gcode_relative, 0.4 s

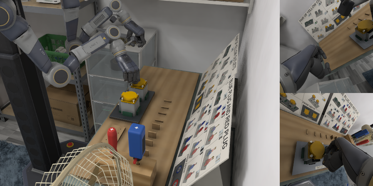R 439 71 112, 2 -6 -100, 86 -50 4, 0, tips 17 35 106, 19 55 108, 6 44 70, -10 41 63, -21 40 57. L 369 331 173, 0 0 -100, -100 0 0, 6, tips 18 -32 107, 18 -62 108, 6 -44 74, -10 -40 66, -22 -39 59. Base. Camera 817 -887 743, -28 78 -55, 95 33 -1

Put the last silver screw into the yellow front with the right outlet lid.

T1 G91 G1 X-0.2 Y0.9 Z-6.0 A-0.4 B-0.1 C0.0 S0.0
